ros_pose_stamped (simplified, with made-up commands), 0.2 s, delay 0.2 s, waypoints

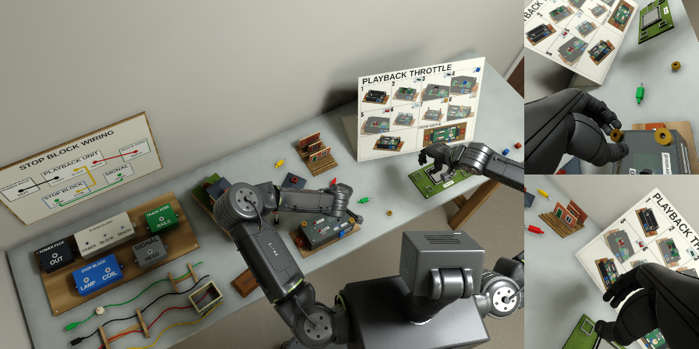R 500 -256 1002, 0 0 -100, 94 34 0, 24, tips 12 21 104, 20 58 106, 5 58 105, -8 34 56, -18 33 50. L 447 13 930, -2 1 -100, -81 58 2, 18, tips 13 -24 105, 20 -54 106, 5 -55 105, -8 -33 54, -18 -33 49. Base. Camera -136 378 2256, 48 -10 -87, -17 -99 2
right_pose: {position: {x: 0.4996, y: -0.2564, z: 1.0021}, orientation: {x: 0.576, y: 0.818, z: 0.000, w: 0.000}}
right_gripper: {position: 0.0244}
right_thumb: {thumb_x: 0.0124, thumb_y: 0.0209, thumb_z: 0.1039}
right_index: {index_x: 0.0197, index_y: 0.0579, index_z: 0.1055}
right_middle: {middle_x: 0.0053, middle_y: 0.0578, middle_z: 0.1051}
right_ring: {ring_x: -0.0081, ring_y: 0.0339, ring_z: 0.0558}
right_little: {little_x: -0.0177, little_y: 0.0333, little_z: 0.0496}
left_pose: {position: {x: 0.4467, y: 0.0131, z: 0.9296}, orientation: {x: 0.457, y: -0.889, z: -0.008, w: 0.006}}
left_gripper: {position: 0.0183}
left_thumb: {thumb_x: 0.0133, thumb_y: -0.0237, thumb_z: 0.1050}
left_index: {index_x: 0.0196, index_y: -0.0542, index_z: 0.1058}
left_middle: {middle_x: 0.0048, middle_y: -0.0550, middle_z: 0.1053}
left_ring: {ring_x: -0.0083, ring_y: -0.0331, ring_z: 0.0539}
left_little: {little_x: -0.0183, little_y: -0.0334, little_z: 0.0486}
base: {forward: 0.0000, left: 0.0000, turn_left: 0.000}

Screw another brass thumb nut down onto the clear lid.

right_pose: {position: {x: 0.4995, y: -0.2573, z: 1.0019}, orientation: {x: 0.580, y: 0.814, z: 0.002, w: 0.000}}
right_gripper: {position: 0.0246}
right_thumb: {thumb_x: 0.0112, thumb_y: 0.0210, thumb_z: 0.1039}
right_index: {index_x: 0.0197, index_y: 0.0573, index_z: 0.1046}
right_middle: {middle_x: 0.0053, middle_y: 0.0573, middle_z: 0.1053}
right_ring: {ring_x: -0.0081, ring_y: 0.0339, ring_z: 0.0543}
right_little: {little_x: -0.0175, little_y: 0.0333, little_z: 0.0497}
left_pose: {position: {x: 0.4477, y: 0.0103, z: 0.9305}, orientation: {x: 0.834, y: -0.551, z: -0.003, w: 0.006}}
left_gripper: {position: 0.0000}
left_thumb: {thumb_x: 0.0127, thumb_y: -0.0312, thumb_z: 0.1050}
left_index: {index_x: 0.0196, index_y: -0.0472, index_z: 0.1058}
left_middle: {middle_x: 0.0054, middle_y: -0.0497, middle_z: 0.1053}
left_ring: {ring_x: -0.0083, ring_y: -0.0332, ring_z: 0.0546}
left_little: {little_x: -0.0178, little_y: -0.0329, little_z: 0.0493}
base: {forward: 0.0000, left: -0.0001, turn_left: -0.001}
